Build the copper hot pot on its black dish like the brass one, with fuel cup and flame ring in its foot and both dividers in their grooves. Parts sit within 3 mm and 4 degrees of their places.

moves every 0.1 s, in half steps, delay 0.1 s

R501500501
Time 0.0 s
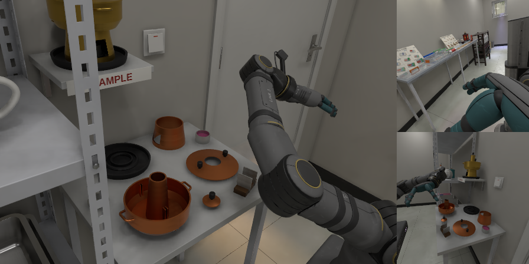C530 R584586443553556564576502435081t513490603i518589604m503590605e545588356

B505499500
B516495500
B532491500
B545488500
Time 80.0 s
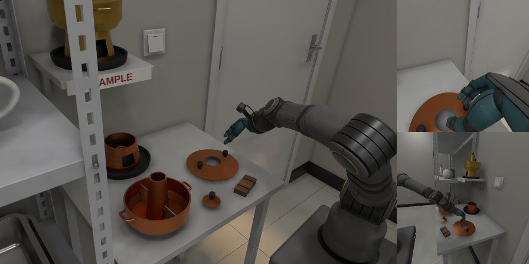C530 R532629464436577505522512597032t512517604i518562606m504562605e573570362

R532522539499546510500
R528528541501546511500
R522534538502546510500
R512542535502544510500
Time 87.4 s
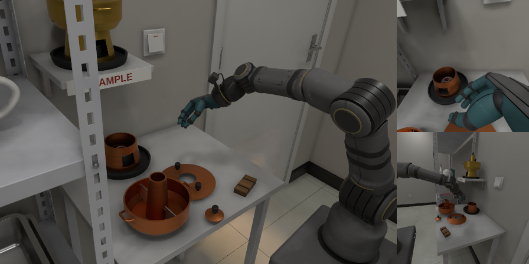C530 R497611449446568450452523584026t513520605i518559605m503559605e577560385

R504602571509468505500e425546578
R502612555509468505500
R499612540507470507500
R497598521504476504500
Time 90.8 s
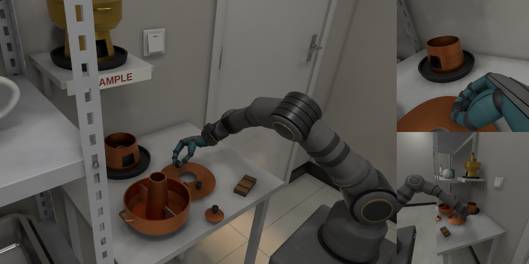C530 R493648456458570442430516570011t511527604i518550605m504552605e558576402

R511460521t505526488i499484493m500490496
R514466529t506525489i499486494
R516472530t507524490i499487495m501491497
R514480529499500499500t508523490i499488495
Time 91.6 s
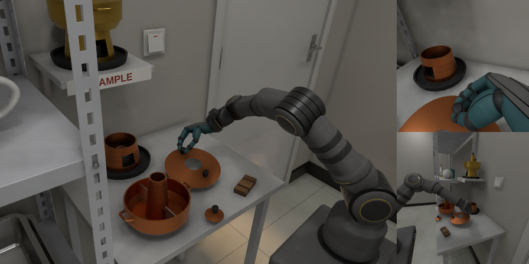C530 R497641462458570442430516570011t510527604i518550605m503553605e560575405

Rt507520492i499490496
R501496501m501493497
R500482500
R499466501499500499500t507521492e504494493
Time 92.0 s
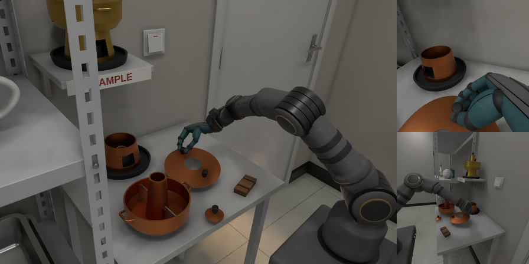C530 R497640462458570442430516570012t511527604i518550605m504553605e560574405

R497446500t507522491i499489495m500492497e508490488
R496432496497498497500
R494416492494498497500t507523490i499488495
R491406486493498496500t508524490i499487495
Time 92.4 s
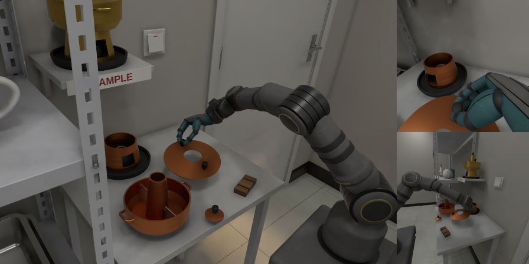C530 R496630461459570441430517569011t511527604i518550604m503553605e562572403

R489402477493498496500t508525489m500491497
R484404464493498496500
R476418446493498496500e518478468
R468434431493498496500m500492497e515482460
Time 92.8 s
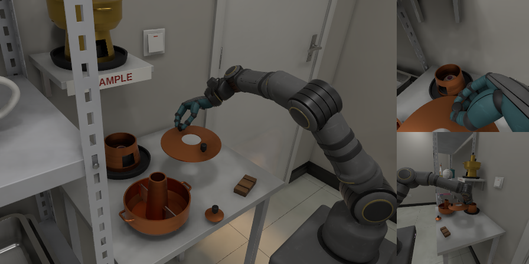C530 R493614456461568438429522568011t513527604i519550605m503552605e566567399

R460458419491498495500t506524490e510488456
R457476410491498495500
R454492408491498495500t506523490m501494498
R452502406493498496500t506522491i498488495
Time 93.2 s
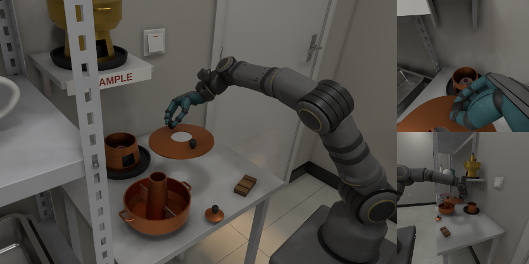C530 R486608441464566434430527566011t513527604i519550605m503552604e568565392

R454508408493498496500
R455510409493498496500e499502462
R459510417e497506465
R464508427496498496500
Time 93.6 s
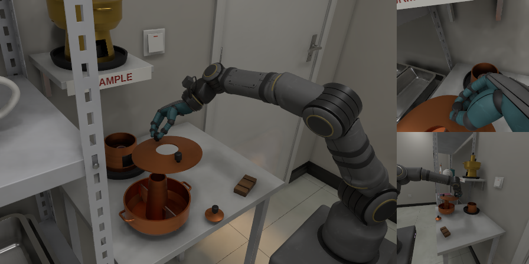C530 R478610425466565432430530564011t513527604i517550605m503552604e568565385

R470506441
R478504453
R486502471497500500500
hold
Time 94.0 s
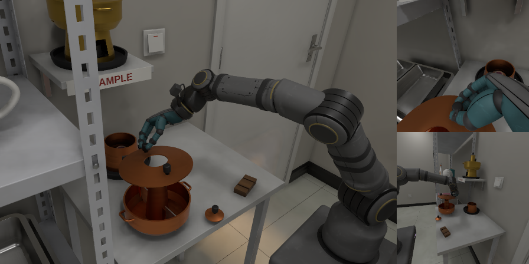C530 R473611416467564431429532563011t513527604i517550605m503552604e568566382

hold
R501498501
hold
R501500501t505523490
R503508503501496501500
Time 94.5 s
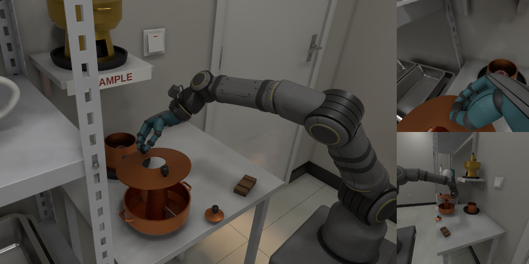C530 R473611415467564431429532563011t513527604i517550605m503552604e568566382

R503516503502490504500
R503526503503482508500
R503530503503478511500
R503530503503480511500
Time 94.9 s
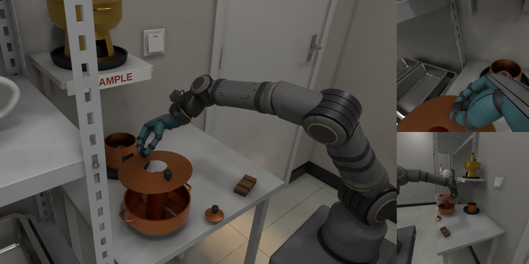C530 R473615415470564429423528558011t513527604i517550605m503552605e567567384

R503526503503484508500
R503516503
hold
hold
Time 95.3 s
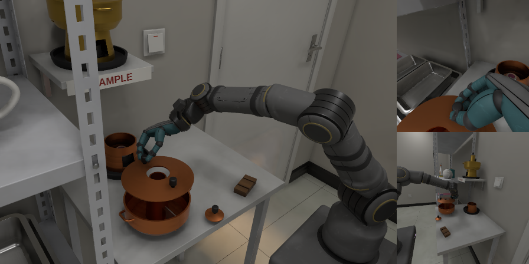C530 R473619415473564428418524552011t513527604i517550605m503552605e566567385

hold
R501516501
R499534501e488510495
R500552503e483514495
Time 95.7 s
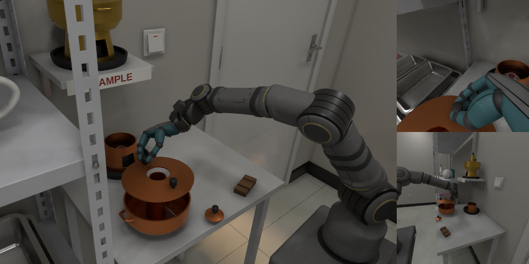C530 R473621415473564428418524552011t513527604i517550605m503552605e565568385

R501560501500502500500e481516497
R501558501e484514499
R501552501t504523490e484514499
R501538501
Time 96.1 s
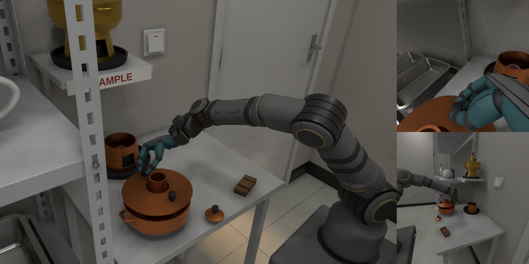C530 R473631415472564429419523553011t513527604i517550605m503552605e562571385

R501526501
R501514501
hold
hold
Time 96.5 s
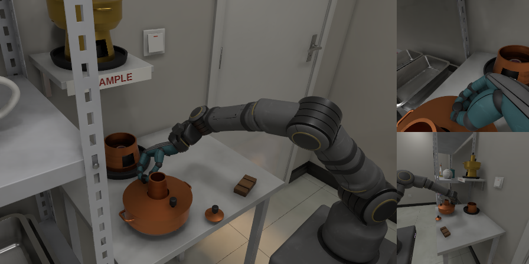C530 R473635415472564429418523553011t512527604i518550605m503552604e561572385

R501502501500500500500t504518493i500490496m500495498
Rt501506498i500497499m500498499
Rt500499500i500501500m500501500
Rt500499500i499501500m500502500
R501502501t500499500i499502500m500502501
Rt500498500i500502500m500503501
Rt500494500i500506500m500507501
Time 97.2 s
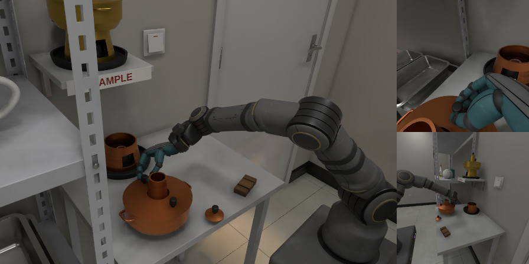C530 R473635415472564429418523553016t512525604i517553605m503553604e561572385

Rt500492500i500507500m500511501
Rt501495500i500506500m500512501
Rm500511501
R500500503
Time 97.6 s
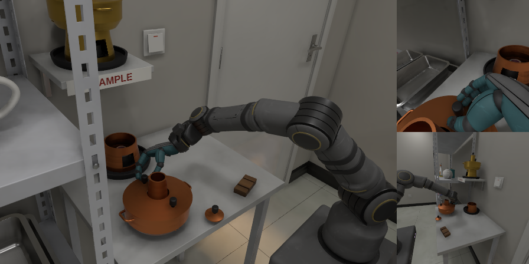C530 R473635415472564429419523553030t513518604i517560605m504561604e561572385

R503486511m500507502
R510468519
R516442527m500501501
R524424524m500495500
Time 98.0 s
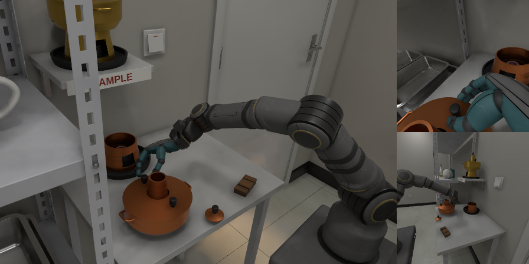C530 R474630418472564429419523553033t513518604i517560605m504567606e562570386

R536414502m500494499
R547410475e570452482
R553414450m500497500
R552422439
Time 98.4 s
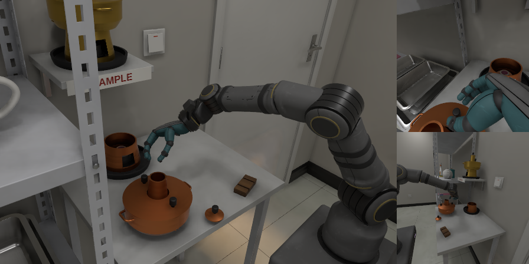C530 R481616415472564429419523553030t513518604i517560605m504562605e573562384

R548434441
R540448453
R525468472
R512484487
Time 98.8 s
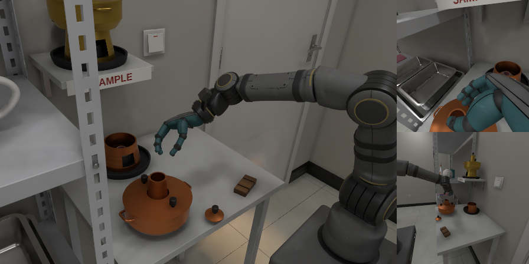C530 R488606406472564429419523553030t513518604i517560605m504561605e589556386

hold
hold
hold
B501500499
B510499494
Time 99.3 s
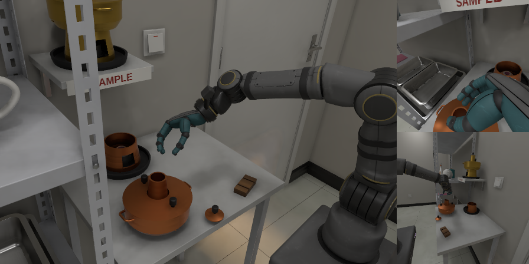C530 R489605406472564429419523553030t513518604i517560605m504561605e590555386

R500500503 B524497486
B537496478
B540495476
B533496480
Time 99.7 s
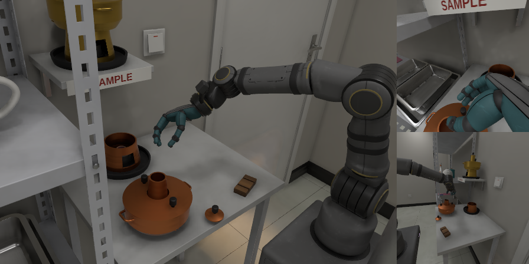C530 R483605420469564430421523557030t513518604i517560605m504560605e582555398

B518498489
hold
hold
hold
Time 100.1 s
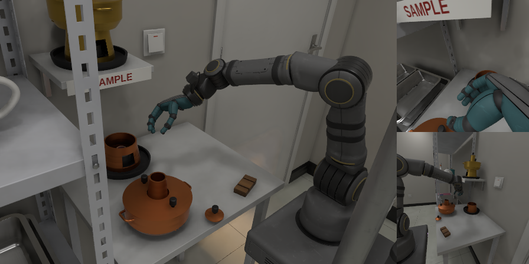C530 R480605429467564431423523559030t513518604i517560605m504560605e579555402

hold
hold
hold
R487494488492508509500t500495500i500505500m500505500
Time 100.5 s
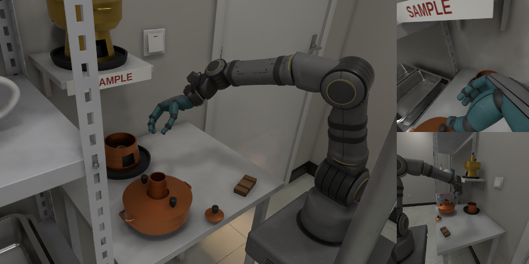C530 R480605429467564431423523559030t513518604i517560605m504560605e579555402

R475488474484518518500t500489500i500511500m500511500
R467484462477526522500t500484500i500515500m500516500
R465484461474530523500i500512500
R468488461475534518500t500492500
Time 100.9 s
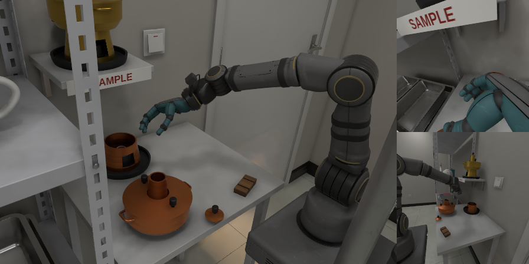C530 R474603423452552430428522566058t513504604i517575605m504575606e584554404

R471492463477536517500
R475496464478538513500
R480500469481540510500
R487506472483544504500
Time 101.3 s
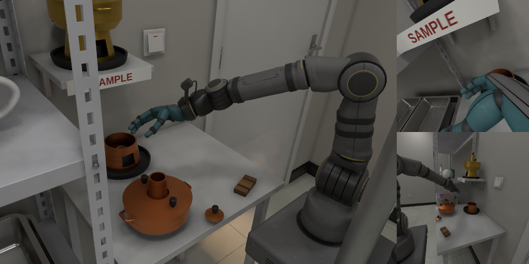C530 R469601417433538436442526577064t513501604i517577605m504577605e589553408

R493508475487544502500
R499510477490546499500
R503514481493546496500
R510518482495546493500
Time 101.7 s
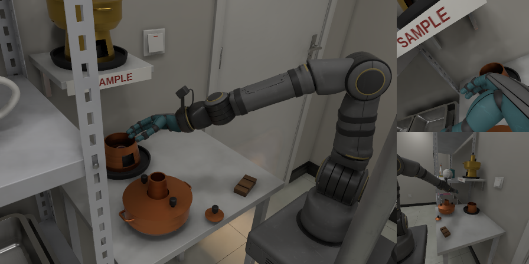C530 R468603414418534454464532588064t513501604i517577605m504577605e590553409

R515520484500546492500
R520518483504546493500
R525518485508544491500
R529518483509544490500
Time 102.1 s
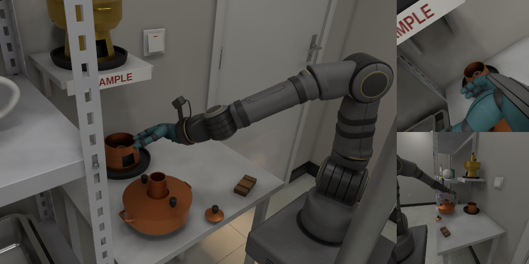C530 R471607411410539478490532594064t513501604i517577605m504577605e589553405

R532518483512544489500
R536518478514544491500
R540518477516542491500
R541518472518542489500e473512449
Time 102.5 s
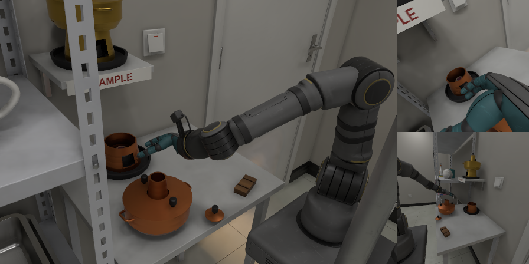C530 R477610408411545504517524596064t513501604i517577605m504577605e585554397

R544520469519542488500e472516445
R545522468521540489500e470520438
R548524462522538487500
R549524461523536489500
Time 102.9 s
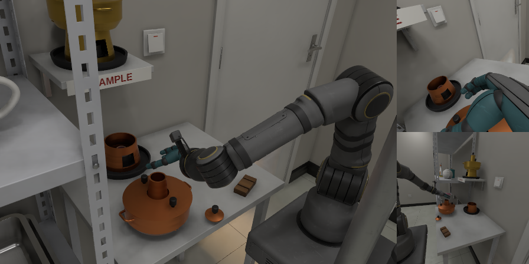C530 R485614403418548530540511591064t513501604i517577605m504577605e581557388

R543524464521532489500
R530518476515522492500
R515510489
hold
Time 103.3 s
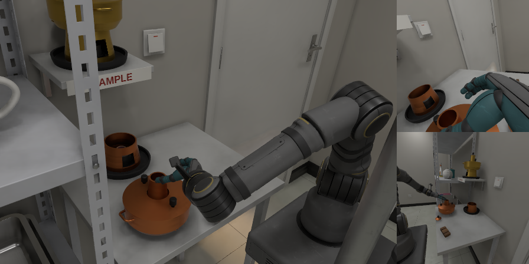C530 R491617399426548547553500585064t513501604i517577605m504577605e577561380

hold
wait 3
R497498506
hold
hold
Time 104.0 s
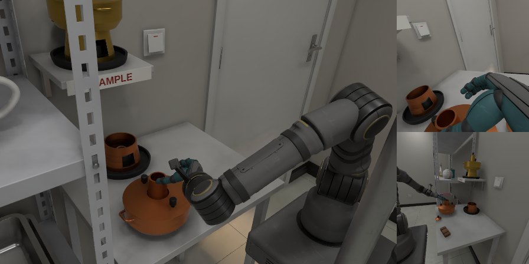C530 R491617399426548547554499584064t513501604i517577605m504577605e577561379

hold
hold
R490514508
R481528512499500501500
R473542518
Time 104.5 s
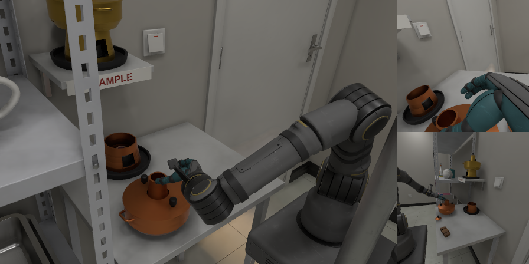C530 R489619400426548547554500584064t513501604i517577605m504577605e576562378

R470546521
R473544521
R478534518
R488520511
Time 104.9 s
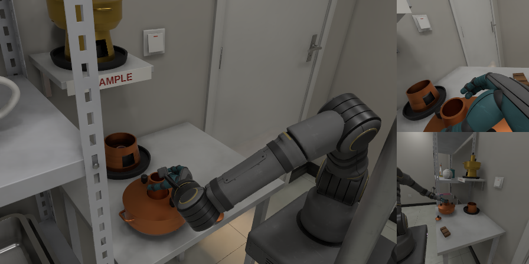C530 R484627403426548547554500584064t513501604i517577605m504577605e571566375

hold
hold
R500500503499500499500
hold
hold
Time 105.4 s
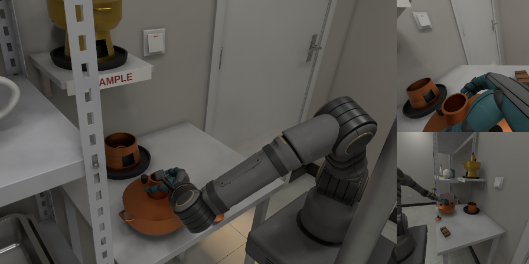C530 R484628403426549547554500584064t513501604i517577605m504577605e570567375

Rt500504500i500496500m500497500
Rt500506500i500494500m500495500
Rt500506500m500495500
Rt500506500i500494500m500495500
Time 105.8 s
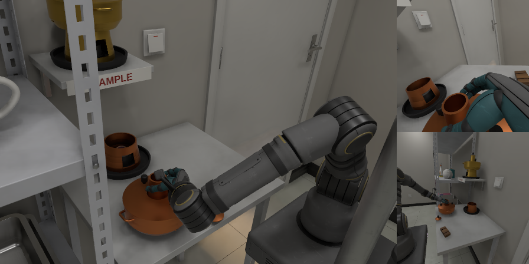C530 R484628403426549547554500584054t513506604i517572605m504573605e570567375

Rt500505500i500495500m500495500
Rt500505500i500495500m500495500
Rt500505500i500495500m500495500
Rt500504500i501495500m500495500
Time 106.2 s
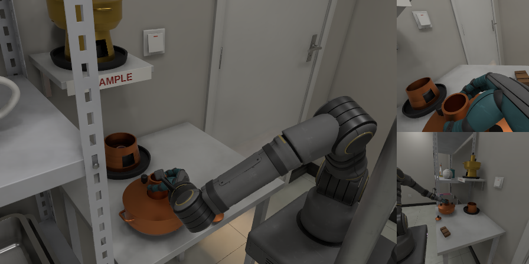C530 R484628403426549547554500584043t513511604i517567605m504568605e570567375

Rt499500500i501500500m500495500
Rt500511499i500493499m500496499
Rt502524495i499485497m500493498
Rt503534490i499478495m500489497
Rm500489497
R500492503t503533489i499477494m500486496
R500484503
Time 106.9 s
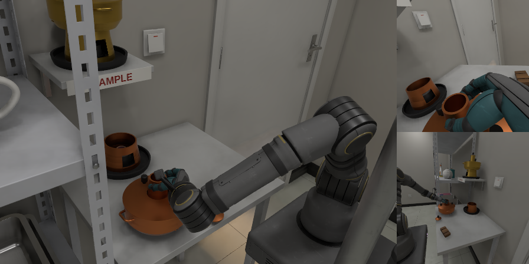C530 R484628403426549547554500584038t513514604i518565605m503566605e570567375

R501474501
R501470501
R501474501
R503482503
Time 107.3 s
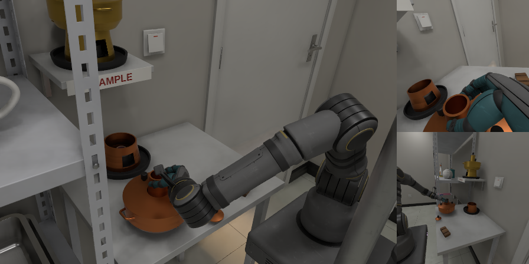C530 R484624403426549547554500584038t510514604i517564605m503566605e571565377

hold
Rt507533489
R501494501
hold
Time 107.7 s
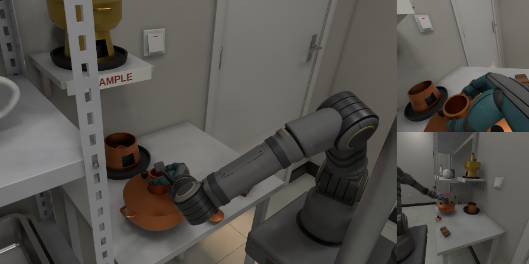C530 R484624403426549547554500584038t511514604i516564605m503566605e571565377

hold
R503496500
hold
hold
